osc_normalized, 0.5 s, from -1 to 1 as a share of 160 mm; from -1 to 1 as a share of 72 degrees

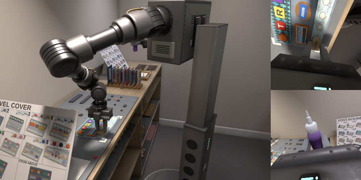R 555 -278 1215, 81 57 -14, 57 -82 0, 32. L 250 397 908, 0 1 -100, -94 -34 0, 27. Base. Camera -383 982 1467, 54 -75 -38, -81 -59 0

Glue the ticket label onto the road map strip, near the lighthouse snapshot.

[0.000, 0.000, 0.000, 0.000, 0.000, 0.000, 1.00, 0.005, 0.000, -0.099, -0.009, 0.001, -0.002, 0.57, 0.000, 0.000, 0.000]
